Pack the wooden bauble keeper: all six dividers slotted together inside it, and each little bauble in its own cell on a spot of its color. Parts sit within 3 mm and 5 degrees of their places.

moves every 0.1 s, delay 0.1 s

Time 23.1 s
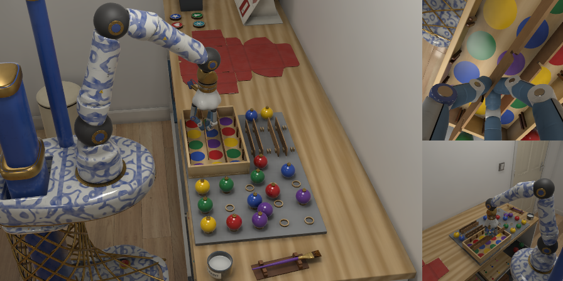C539 R494771605497600499599504513001t500491647i507505645m494504646e432665582

hold
hold
R500500500501499500500i495491495m507490494
R500501499502498502500
R500501499502497502500
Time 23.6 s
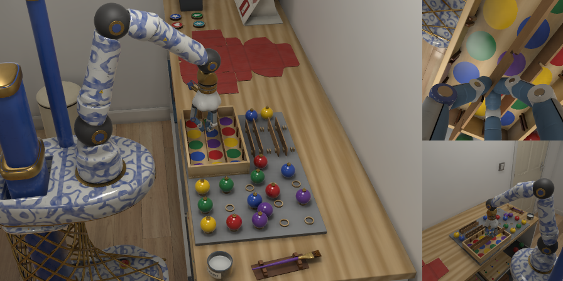C539 R494771605496600500599504513001t500491647i507505645m494504646e432665582

R501501499
R500501500
R500502500
R500503500
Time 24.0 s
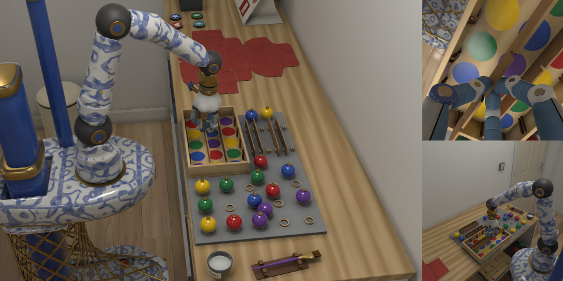C539 R494772605495600501599505515001t500490647i507504645m494504646e433665582

R500504500
R500505499
R500506499
R500506500
